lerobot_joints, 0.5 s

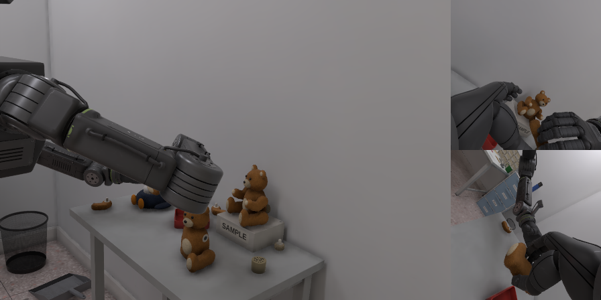R joints 52 54 -68 111 91 -39 -52, 479 -95 152, 30 22 -93, 2 97 24, 26, tips 14 19 104, 18 58 105, 4 58 105, -10 59 102, -23 54 92. L joints 42 37 -77 89 39 22 107, 510 -20 167, -11 -99 11, -99 11 1, 81, tips 12 22 96, 18 -101 97, 3 -102 98, -11 -102 95, -24 -98 78. Torso joints 750. Base. Camera -274 -940 562, 75 61 -25, 65 -76 6
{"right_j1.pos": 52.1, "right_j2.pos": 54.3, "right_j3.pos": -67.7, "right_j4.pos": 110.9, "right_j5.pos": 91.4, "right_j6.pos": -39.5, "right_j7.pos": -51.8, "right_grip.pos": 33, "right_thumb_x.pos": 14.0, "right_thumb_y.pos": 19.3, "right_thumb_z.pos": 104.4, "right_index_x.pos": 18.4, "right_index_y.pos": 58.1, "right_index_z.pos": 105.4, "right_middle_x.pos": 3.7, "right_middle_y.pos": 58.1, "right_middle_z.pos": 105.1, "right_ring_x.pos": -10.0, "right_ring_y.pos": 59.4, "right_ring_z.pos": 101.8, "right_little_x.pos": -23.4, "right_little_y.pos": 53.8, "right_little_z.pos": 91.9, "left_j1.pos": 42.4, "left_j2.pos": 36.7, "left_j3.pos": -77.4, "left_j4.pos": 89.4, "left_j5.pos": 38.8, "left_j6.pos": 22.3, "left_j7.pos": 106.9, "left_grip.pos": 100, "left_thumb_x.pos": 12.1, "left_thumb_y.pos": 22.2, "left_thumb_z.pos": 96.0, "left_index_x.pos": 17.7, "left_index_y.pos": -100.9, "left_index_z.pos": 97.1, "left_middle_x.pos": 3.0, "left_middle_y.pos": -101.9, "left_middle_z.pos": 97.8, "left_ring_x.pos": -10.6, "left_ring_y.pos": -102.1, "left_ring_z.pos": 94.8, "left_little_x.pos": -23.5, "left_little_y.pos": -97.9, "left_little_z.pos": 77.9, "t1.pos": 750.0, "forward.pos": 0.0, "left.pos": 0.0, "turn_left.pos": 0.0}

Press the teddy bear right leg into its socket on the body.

{"right_j1.pos": 52.4, "right_j2.pos": 54.0, "right_j3.pos": -65.9, "right_j4.pos": 109.0, "right_j5.pos": 97.2, "right_j6.pos": -34.4, "right_j7.pos": -52.6, "right_grip.pos": 14, "right_thumb_x.pos": 15.4, "right_thumb_y.pos": 51.1, "right_thumb_z.pos": 91.4, "right_index_x.pos": 17.3, "right_index_y.pos": 38.8, "right_index_z.pos": 99.4, "right_middle_x.pos": 3.8, "right_middle_y.pos": 48.1, "right_middle_z.pos": 102.1, "right_ring_x.pos": -10.0, "right_ring_y.pos": 54.7, "right_ring_z.pos": 101.3, "right_little_x.pos": -23.3, "right_little_y.pos": 53.8, "right_little_z.pos": 91.9, "left_j1.pos": 42.3, "left_j2.pos": 36.8, "left_j3.pos": -77.4, "left_j4.pos": 89.5, "left_j5.pos": 38.8, "left_j6.pos": 22.3, "left_j7.pos": 106.9, "left_grip.pos": 100, "left_thumb_x.pos": 12.2, "left_thumb_y.pos": 22.9, "left_thumb_z.pos": 96.5, "left_index_x.pos": 17.6, "left_index_y.pos": -101.5, "left_index_z.pos": 96.2, "left_middle_x.pos": 3.1, "left_middle_y.pos": -101.9, "left_middle_z.pos": 97.8, "left_ring_x.pos": -10.9, "left_ring_y.pos": -102.4, "left_ring_z.pos": 94.7, "left_little_x.pos": -23.5, "left_little_y.pos": -98.8, "left_little_z.pos": 76.7, "t1.pos": 749.7, "forward.pos": 0.0, "left.pos": 0.0, "turn_left.pos": 0.0}
